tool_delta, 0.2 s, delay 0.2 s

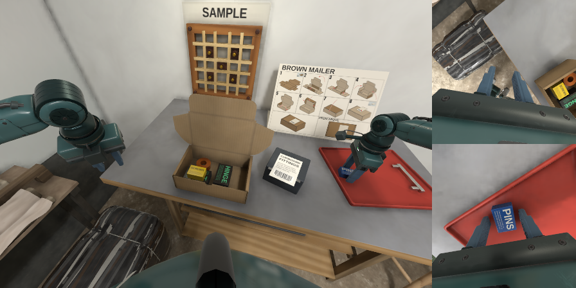R 473 477 377, 0 100 1, 36 -1 93, 56. L -281 339 298, -13 97 22, 89 1 46, 34. Base. Head 0 42. Camera 1351, 0 67 74, 100 0 0

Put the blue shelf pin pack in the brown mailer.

R500500499500500500444 B500500500
